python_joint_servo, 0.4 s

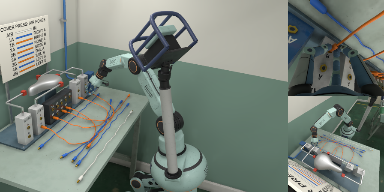R joints 30 26 79 36 44 -150, 611 -254 59, 49 8 -87, -17 99 0, 7, tips 0 -21 146, 9 5 150, -2 3 146. Torso joints 84. Base. Camera -206 1296 919, 23 -87 -44, -95 -30 10
arm.servo_j([0.528, 0.462, 1.378, 0.627, 0.773, -2.614])
arm.gripper.move(0.007)
arm.move_thumb(0.000, -0.021, 0.146)
arm.move_index(0.009, 0.005, 0.150)
arm.move_middle(-0.002, 0.003, 0.146)
torso.move(0.084)
base.move(0.000, 0.000, 0.000)

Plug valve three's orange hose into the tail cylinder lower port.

arm.servo_j([0.545, 0.427, 1.441, 0.659, 0.762, -2.668])
arm.gripper.move(0.010)
arm.move_thumb(0.000, -0.009, 0.141)
arm.move_index(-0.015, -0.009, 0.135)
arm.move_middle(0.013, -0.007, 0.135)
